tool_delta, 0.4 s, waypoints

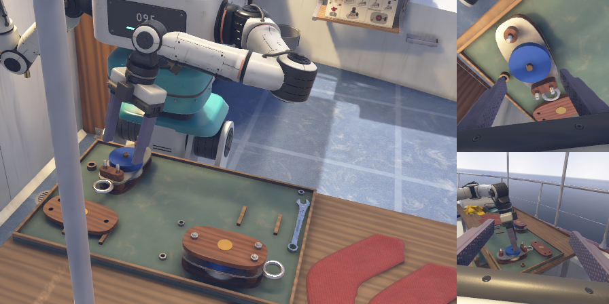R -459 438 1185, 61 7 -79, -79 7 -61, 128. L -180 674 950, -22 96 -15, 74 6 -66, 91. Base. Camera 770, 5 58 82, 100 -8 0

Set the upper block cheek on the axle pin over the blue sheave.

L461514497506505448500
